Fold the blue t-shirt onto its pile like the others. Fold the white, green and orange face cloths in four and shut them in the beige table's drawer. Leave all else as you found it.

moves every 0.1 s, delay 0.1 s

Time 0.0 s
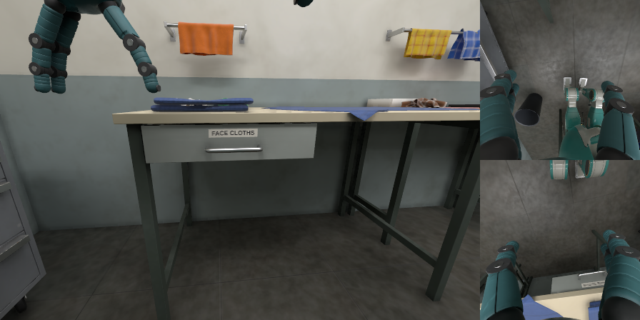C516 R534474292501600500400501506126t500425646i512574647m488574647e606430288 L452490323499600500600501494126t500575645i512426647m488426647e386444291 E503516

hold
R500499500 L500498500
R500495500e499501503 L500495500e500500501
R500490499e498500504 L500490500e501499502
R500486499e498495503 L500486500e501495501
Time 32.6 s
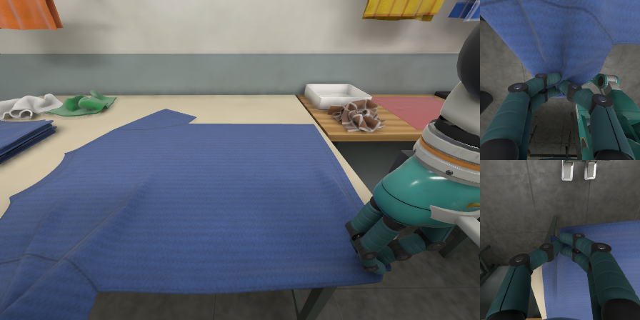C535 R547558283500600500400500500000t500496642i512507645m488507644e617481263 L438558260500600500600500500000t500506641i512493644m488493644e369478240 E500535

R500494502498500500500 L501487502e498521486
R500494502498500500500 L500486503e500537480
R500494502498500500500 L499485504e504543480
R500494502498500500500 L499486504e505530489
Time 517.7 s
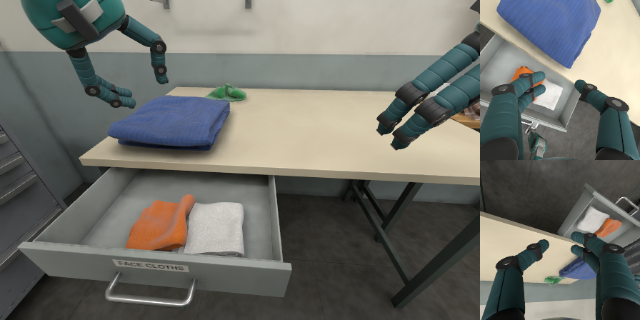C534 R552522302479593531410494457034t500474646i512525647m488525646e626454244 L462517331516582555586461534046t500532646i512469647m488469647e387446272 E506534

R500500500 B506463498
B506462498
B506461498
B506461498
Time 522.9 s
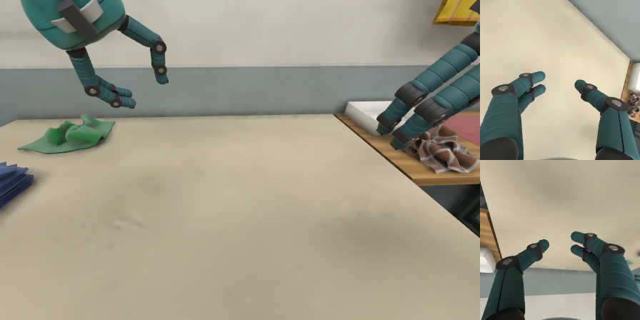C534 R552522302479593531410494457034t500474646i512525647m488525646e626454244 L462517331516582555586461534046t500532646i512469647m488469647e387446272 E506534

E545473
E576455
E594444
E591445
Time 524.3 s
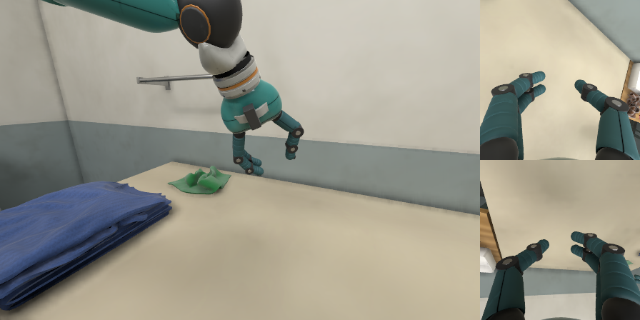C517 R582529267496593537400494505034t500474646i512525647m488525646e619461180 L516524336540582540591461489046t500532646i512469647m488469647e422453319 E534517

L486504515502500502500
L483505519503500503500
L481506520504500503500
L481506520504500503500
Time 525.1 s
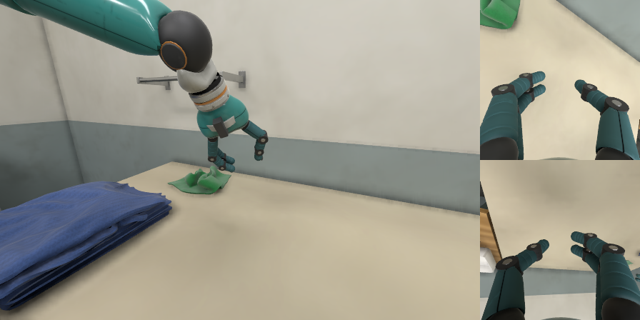C517 R582529267496593537400494505034t500474646i512525647m488525646e619461180 L502529351534581548594469485046t500532646i512469647m488469647e413454316 E534517

L480507520503500503500
L481506521504500503500
L481505521504500503500
L481506520503500503500m500499500
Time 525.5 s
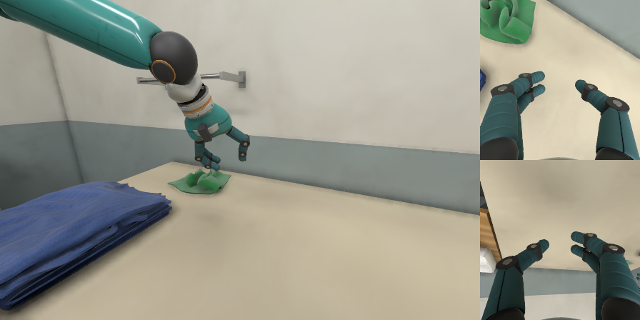C517 R582529267496593537400494505034t500474646i512525647m488525646e619461180 L493531360530580552595475484047t500533646i512469647m488469647e409455315 E534517

L481506520504500503500e496496497
L481506520504500503500e499491498
L481506521504500503500e500490498
L481508520503500503500e501493499
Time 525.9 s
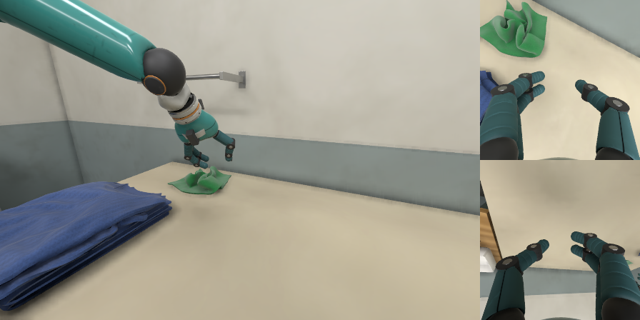C517 R582529267496593537400494505034t500474646i512525647m488525646e619461180 L485534369527578557596480482047t500533646i512469647m488468647e407453314 E534517

L482504521504500502500e502493499
L480507520504500503500t500501500i500499500e502496500
L481506520503500503500e501498500
L481505521503500503500e501499500
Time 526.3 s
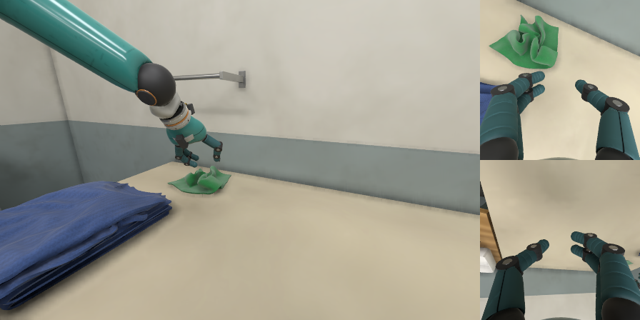C517 R582529267496593537400494505034t500474646i512525647m488525646e619461180 L476537378523576561597486481048t500533646i512469647m488468647e408450314 E534517

L481506520504500503500e502501501
L481507520504500503500e501502501
R500501500 L480507520503500503500e502503502
L480506521504500503500m500499500
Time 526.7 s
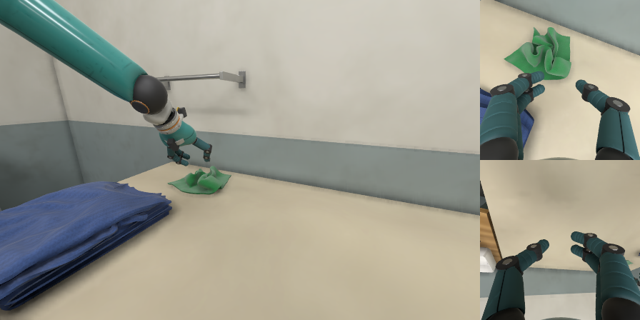C517 R582529267496593537400494505034t500474646i512525647m488525646e619461180 L467540387520574564598491480049t500533646i512468647m488468647e409451314 E534517

L481505521504500503500
L482506519504500503500
L485505516503500503500
L487505513502500502500
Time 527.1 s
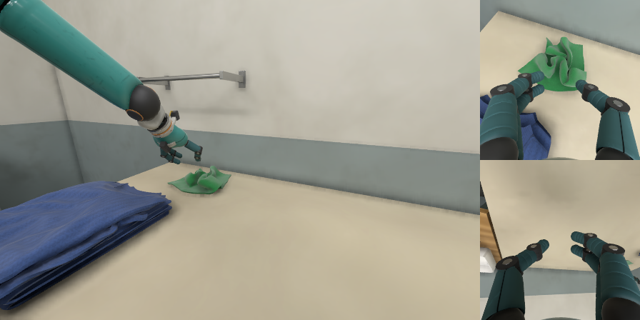C517 R582529267496593537400494505034t500474646i512525647m488525646e619461180 L459542397517571568598497479049t500533646i512468647m488467647e409453315 E534517

L490503510502500502500
L493502507
hold
L499500501
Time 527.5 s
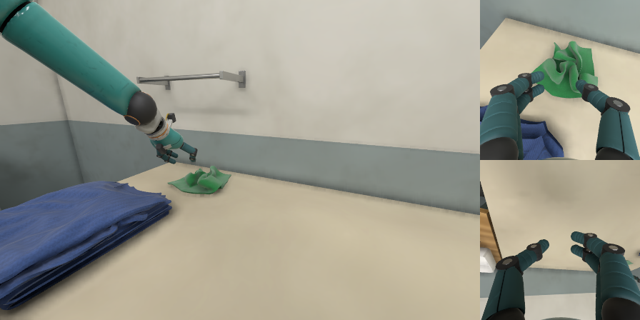C517 R582529267496593537400494505034t500474646i512525647m488525646e619461180 L454544401515570570598500479049t500533646i512468647m488467647e410455315 E534517

hold
hold
L500503502
L500507504500501500500m500501500
L499511506
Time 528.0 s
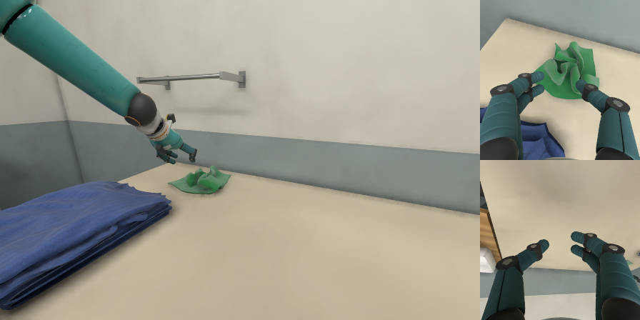C517 R582529267496593537400494505034t500474646i512525647m488525646e619461180 L454545402515570570598500479049t500533646i512468647m488467647e410455316 E534517

L499513507500502500500t500499500e508508505
L499514508501502500500e511508505
L499515509501502500500i500502500m500501500e512509505
L499514509500502500500t500499500i500501500
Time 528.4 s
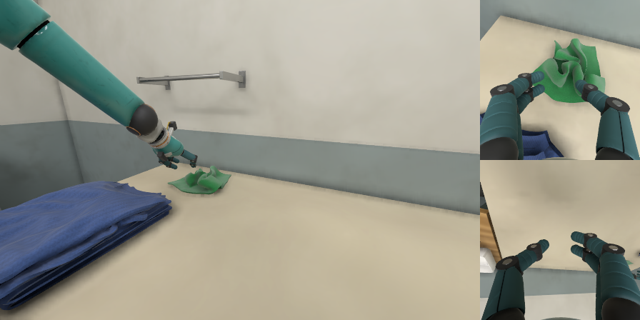C517 R582529267496593537400494505034t500474646i512525647m488525646e619461180 L453551405517569570597500476048t500533646i512468647m488468647e414459318 E534517

L499516508499502500500i500502500
L500513509500502500500t500499500m500501500e508512504
L500513509501502500500e509513504
L501514509501502500500t500499500m500501500
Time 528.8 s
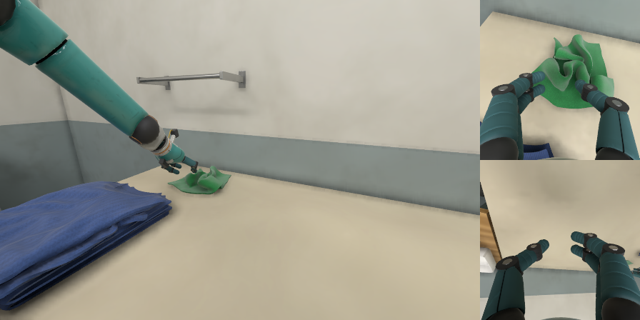C517 R582529267496593537400494505034t500474646i512525647m488525646e619461180 L453557409519570569596500473046t500532646i512470647m488469647e418464320 E534517

L502513509m500501500
L502514509
L502513509
L502511508
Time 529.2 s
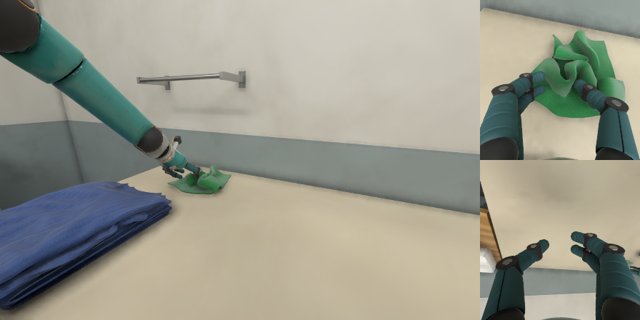C517 R582529267496593537400494505034t500474646i512525647m488525646e619461180 L454563413520569569596501472045t500531646i512470647m488470647e422471321 E534517

L503508506
L502506505
L502504504
hold
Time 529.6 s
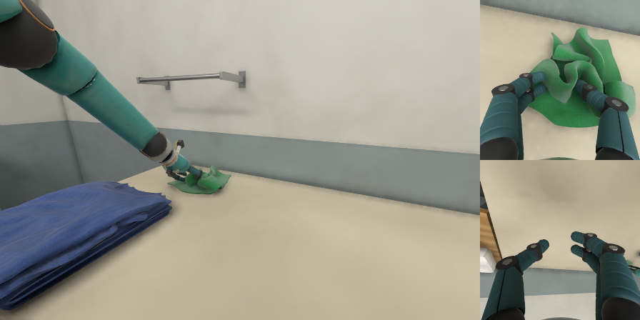C517 R582529267496593537400494505034t500474646i512525647m488525646e619461180 L455566416520569569596501472045t500531646i512470647m488470647e427476322 E534517

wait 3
Lt500499500i500502500m500501500
Lt500493499i500506499m500505499
Lt500487497i500511497m500510498
Lt500483495i500513496m500513497
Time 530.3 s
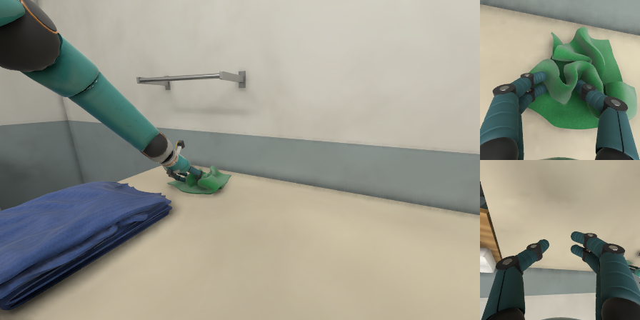C517 R582529267496593537400494505034t500474646i512525647m488525646e619461180 L455567416520569569596501472039t500528645i512473647m488472646e427476322 E534517

Lt500485496i500512497m500512497
Lt500492498m500508499
Lt500497500i500504500
Lt500501502i500502501m500502501
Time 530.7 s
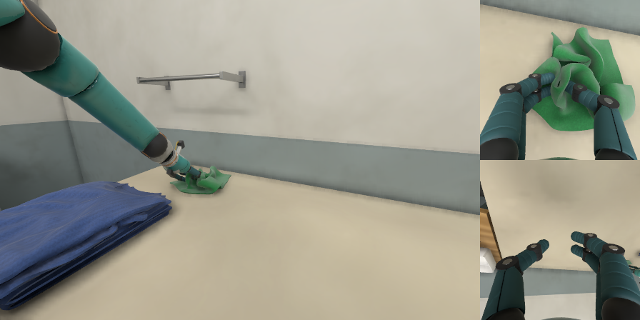C517 R582529267496593537400494505034t500474646i512525647m488525646e619461180 L455567416520569569596501472012t500513642i512485644m488484644e427476322 E534517

Lt500500501i500502501m500502500
Lt500498500m500502500
Lt500496499i500504499m500504499
Lt500490497i500509498m500509498
Lt500487495i500511496m500511497
Lt500480490i500517493m500517493
Lt500479489i500518493m500517493
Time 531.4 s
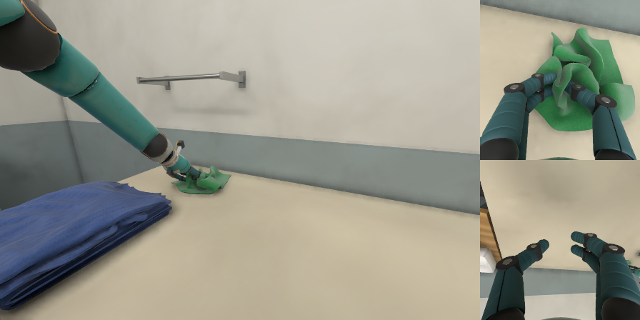C517 R582529267496593537400494505034t500474646i512525647m488525646e619461180 L455567416520569569596501472007t500512643i512488645m488488645e427476322 E534517

Lt500478488i500518492m500517492
Li500518492m500517492
Lt500478488i500519492m500518492
hold
hold
Li500519491
Lt500477487
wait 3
Le503499500
hold
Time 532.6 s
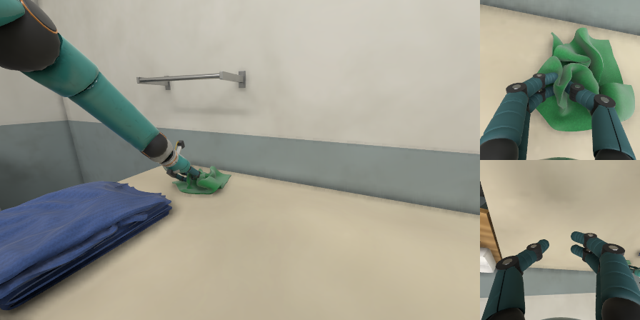C517 R582529267496593537400494505034t500474646i512525647m488525646e619461180 L455567416520569569596501472004t500511643i512490645m488489645e427476322 E534517

L500499501500501499500e504498501
hold
hold
hold
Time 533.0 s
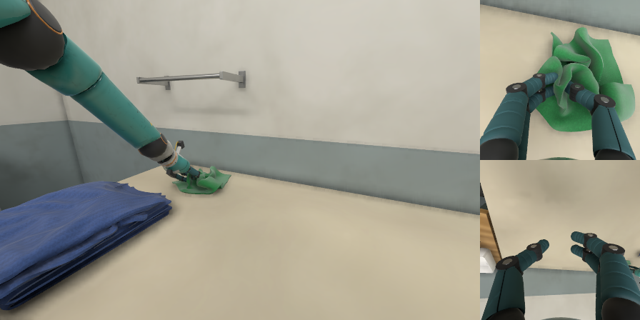C517 R582529267496593537400494505034t500474646i512525647m488525646e619461180 L455567416521569569596500471004t500511643i512490645m488489645e429476322 E534517

Le505498501
hold
L501500500
Le505498501
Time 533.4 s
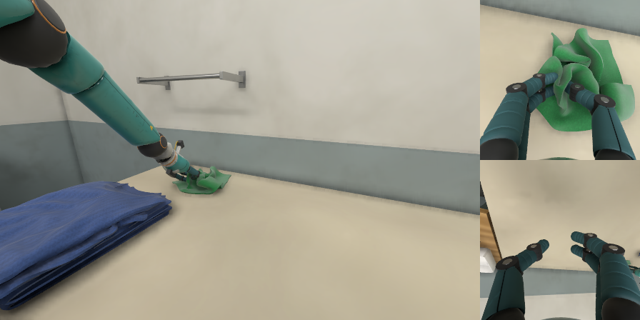C517 R582529267496593537400494505034t500474646i512525647m488525646e619461180 L454567416521569569596500471004t500511643i512490645m488489645e430475322 E534517

L501500500
Le506498501
hold
Le507497500
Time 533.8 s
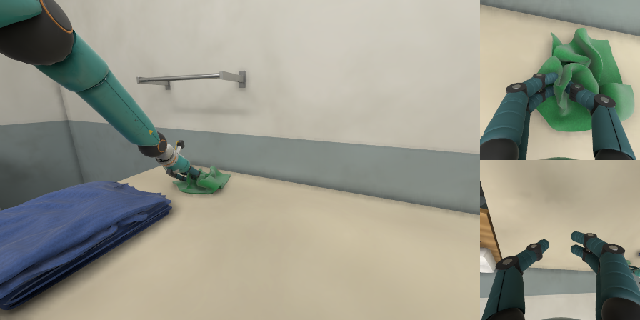C517 R582529267496593537400494505034t500474646i512525647m488525646e619461180 L455567416520569569596500471004t500511643i512490645m488489645e432474323 E534517

L500496499499498498500
L501492499497496496500
L500484498496494494500
L500477496495493492500
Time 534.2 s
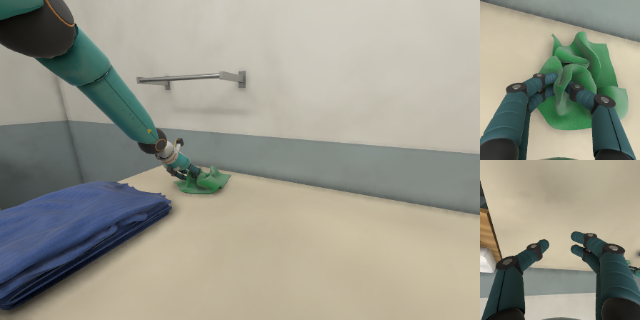C517 R582529267496593537400494505034t500474646i512525647m488525646e619461180 L455564416520571568597496476004t500511643i512490645m488489645e433472323 E534517

L501472495495493491500
L502471493495493491500
L502472493494493491500
L503475493494493492500
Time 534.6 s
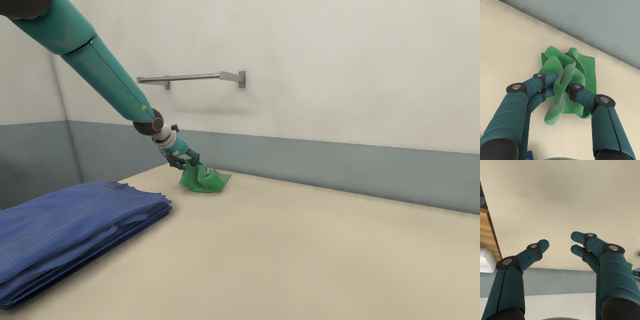C517 R582529267496593537400494505034t500474646i512525647m488525646e619461180 L455552413522572565597481487004t500511643i512490645m488489645e429461322 E534517

L505480493495493493500m500518492
L506484493497495494500
L506486494497495495500
L507485493497495495500
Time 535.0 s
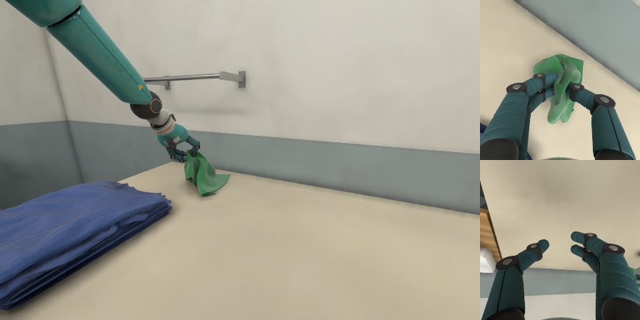C517 R582529267496593537400493505034t500474646i512525647m488525646e619461180 L457544410524574562596471497004t500511643i512490645m488490645e427452320 E534517

L511480489497494494500
L513477486496493493500
L515476486496493493500e488484492
L515478485496493494500e484489492
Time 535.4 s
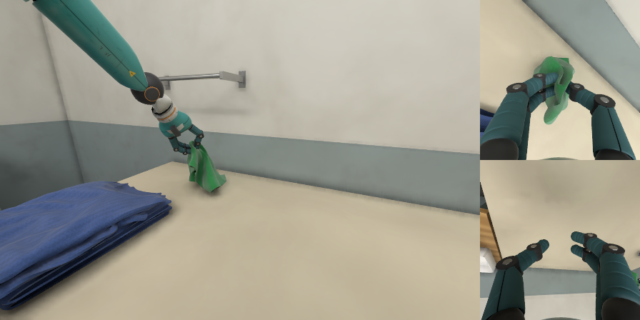C517 R582529267496593537400494505034t500474646i512525647m488525646e619461180 L462535406526575561592462508003t500511643i512490645m488490645e424445317 E534517

L515479485496494494500e482493492
L515479485496494493500e482496493
L515479484496494493500e482498493
L515481483496495494500e483500494
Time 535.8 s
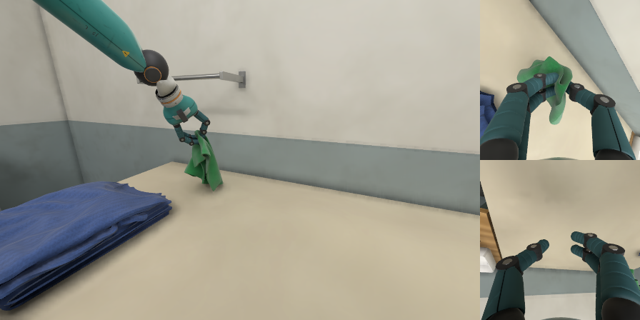C517 R582529267496593537400494505034t500474646i512525647m488525646e619461180 L469525399527576559587455519003t500511643i512491645m488490645e417441314 E534517

L515480484496495494500e486501495
L516482483495495494500e487502495
L516480482495496495500e491500496
L515483481495497496500
